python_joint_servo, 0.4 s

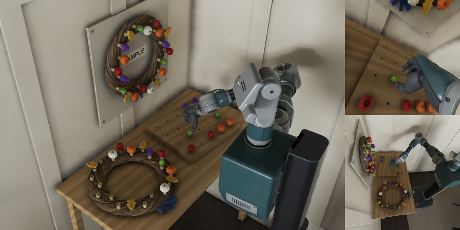R joints 84 79 -108 116 36 -58 85, 491 -357 93, 3 -1 -100, 90 -43 3, 23, tips 15 21 125, 15 73 125, 6 43 74, -10 40 66, -22 39 60. Torso joints 655. Base. Camera -247 903 1317, 43 -65 -62, -83 -56 0
arm.servo_j([1.466, 1.379, -1.890, 2.031, 0.623, -1.019, 1.484])
arm.gripper.move(0.023)
arm.move_thumb(0.015, 0.021, 0.125)
arm.move_index(0.015, 0.073, 0.125)
arm.move_middle(0.006, 0.043, 0.074)
arm.move_ring(-0.010, 0.040, 0.066)
arm.move_little(-0.022, 0.039, 0.060)
torso.move(0.655)
base.move(0.000, 0.000, 0.000)

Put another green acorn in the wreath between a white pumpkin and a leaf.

arm.servo_j([1.409, 1.341, -1.903, 1.988, 0.562, -0.981, 1.543])
arm.move_thumb(0.015, 0.020, 0.125)
arm.move_index(0.015, 0.074, 0.125)
arm.move_middle(0.006, 0.043, 0.075)
arm.move_little(-0.021, 0.039, 0.059)
